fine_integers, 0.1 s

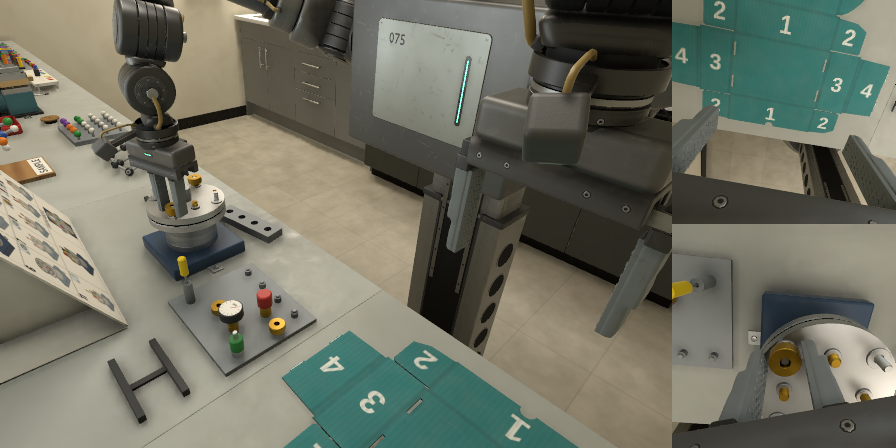R 490 -235 138, 0 0 -100, 35 -94 0, 31. L 424 346 323, 0 0 -100, 0 -100 0, 110. Base. Camera 697 438 517, -56 -63 -53, -76 65 3
49006,-23539,13756,-30890,-5588,35,3141,42371,34596,32298,31410,10,-2,11000,0,0,0

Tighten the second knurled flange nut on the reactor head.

49029,-23635,13840,-28098,-14011,47,3141,42386,34551,32336,31414,11,3,11000,1,0,2
